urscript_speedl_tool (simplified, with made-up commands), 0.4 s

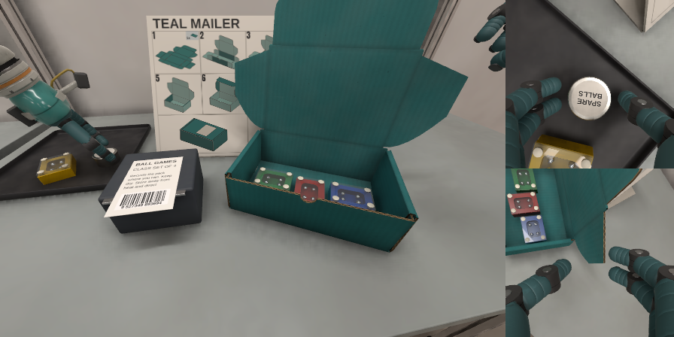R 282 19 259, -27 85 45, 44 -31 84, 37, tips 0 -28 145, 12 27 146, -12 27 146. L -322 218 361, 25 93 27, 73 0 -68, 58, tips 0 38 146, 12 -36 147, -12 -37 147. Base. Head 16 37. Camera 255, 0 60 80, 100 0 0

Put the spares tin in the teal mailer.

right: speedl(in_tool([0.000, 0.000, 0.000, 0.00, 0.00, 0.00]), a=5)
right: rq_move(178)
right: set_thumb([0.000, 0.000, 0.000])
right: set_index([0.000, 0.000, 0.000])
right: set_middle([0.000, 0.000, 0.000])
left: speedl(in_tool([-0.008, 0.000, 0.019, -0.01, 0.01, -0.02]), a=5)
left: rq_move(167)
left: set_thumb([0.000, -0.017, 0.000])
left: set_index([0.000, 0.016, 0.000])
left: set_middle([0.000, 0.016, 0.000])
set_base([0.000, 0.000, 0.000])
set_head([0.00, 0.00])
